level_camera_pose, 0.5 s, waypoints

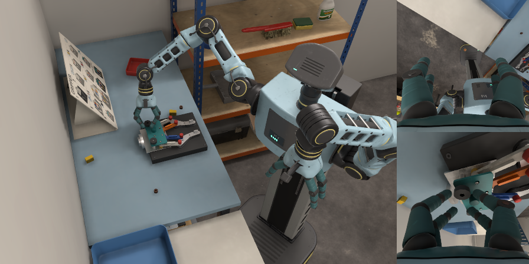R -185 1276 1132, 2 91 -41, 100 0 5, 36, tips 19 -27 131, 19 25 131, -19 17 129, -19 -18 130. L 259 843 556, 0 100 0, -74 0 67, 112, tips 19 66 131, 19 -66 131, -19 -66 131, -19 66 131. Base. Camera 1375, 2 76 65, 100 -2 0
R454819533502591459600500505036t500500500i500500500m500500500r500500500 L565711389500600500426500567112t500500500i500500500m500500500r500500500 B500500500

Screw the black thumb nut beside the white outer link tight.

R457819536541591493517500598024t500507500i500495500m500501503r500499502
